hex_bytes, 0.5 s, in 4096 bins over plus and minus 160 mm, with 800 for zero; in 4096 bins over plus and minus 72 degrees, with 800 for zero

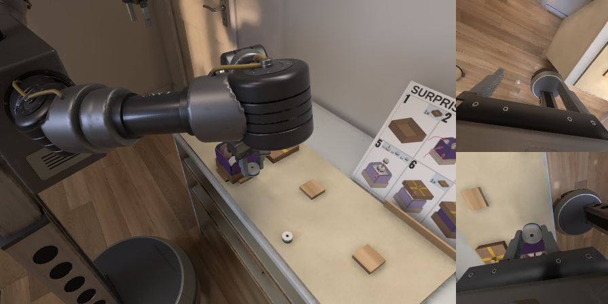R 8 573 559, 0 100 0, -86 0 -52, 37. L -387 396 1243, 0 100 0, 67 0 -75, 110. Camera 693, -7 67 74, 100 10 0

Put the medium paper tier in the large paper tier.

39874E58D800800800BDA801801800800800800000
